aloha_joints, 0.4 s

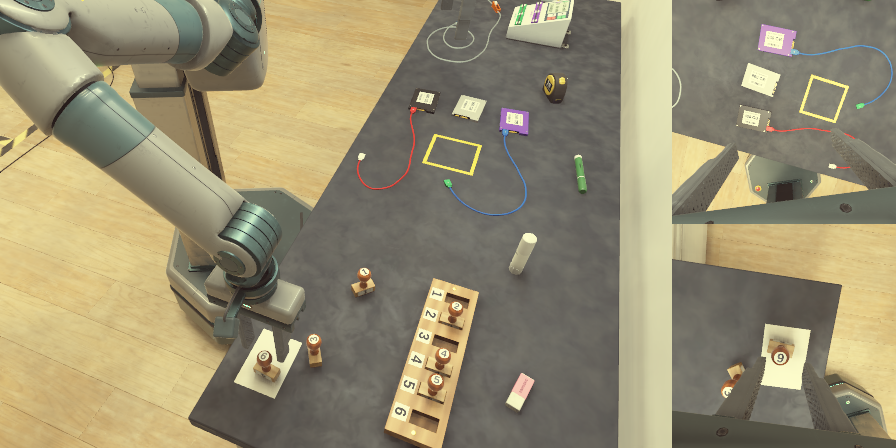R joints 41 130 -81 110 -69 53 -89, 144 -733 57, -1 0 -100, -90 43 1, 50. L joints 104 3 -75 84 -78 107 -95, 550 -89 276, 0 0 -100, 0 -100 0, 128. Torso joints 606. Base. Camera 228 -1111 755, 5 67 -74, 100 -6 1
[1.808, 0.048, -1.301, 1.460, -1.357, 1.870, -1.666, 1.00, 0.722, 2.272, -1.422, 1.923, -1.197, 0.923, -1.558, 0.39, 0.606, 0.000, 0.000, 0.000]

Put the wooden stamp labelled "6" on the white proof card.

[1.808, 0.048, -1.301, 1.459, -1.357, 1.870, -1.666, 1.00, 0.728, 2.255, -1.440, 1.873, -1.175, 0.920, -1.547, 0.39, 0.606, 0.000, 0.000, 0.000]
